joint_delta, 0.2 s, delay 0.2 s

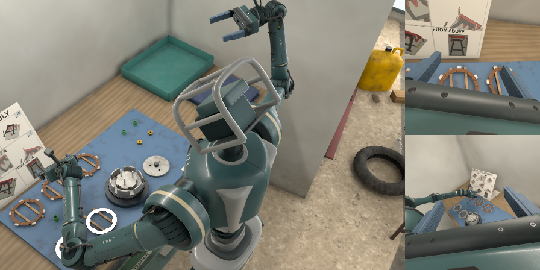R joints 35 74 36 102 -49 90 -11, 316 -371 1458, 56 80 -21, 82 -58 -3, 110. L joints 47 33 -57 86 24 -45 -139, 652 146 972, 79 -23 -57, -25 -97 4, 110. Torso joints 492. Base. Camera -285 737 2233, 34 -61 -72, -82 -56 9

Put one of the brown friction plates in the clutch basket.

R501502498499501499499500 L490498494494535463454500 T499
